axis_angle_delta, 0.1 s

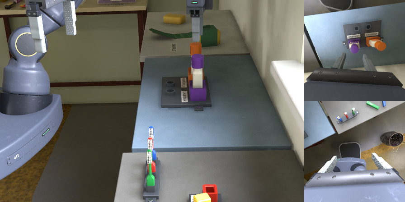R 376 -127 341, 0 0 -100, 0 -100 0, 110. L 536 366 212, 0 0 -100, -12 99 0, 54. Camera 906 -938 625, -34 84 -42, 93 35 -4

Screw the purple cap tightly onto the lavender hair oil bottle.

left position: 0.0 0.0 1.4; rotation: 0.04 0.90 0.44 0.1
